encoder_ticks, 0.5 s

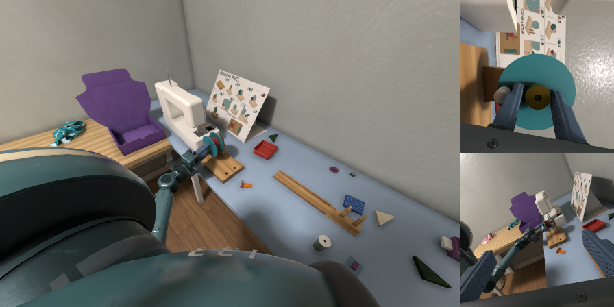R joints 6 44 28 118 -52 81 -28, 364 -256 354, 24 97 -7, 93 -25 -27, 110. L joints -10 -1 35 106 93 -36 -6, 467 392 106, 100 -5 9, -9 -20 97, 36. Torso joints 383. Base. Head 32 43. Camera 100 44 537, 62 39 -68, 53 -85 0
2118,2552,2364,3391,1454,2969,1729,110,1932,2034,2442,3259,3108,1636,1977,36,383,0,0,2048,2413,2534

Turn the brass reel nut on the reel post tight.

2118,2552,2363,3391,1453,2969,1729,110,1966,2029,2483,3326,2836,1510,2788,36,383,0,0,2048,2413,2534
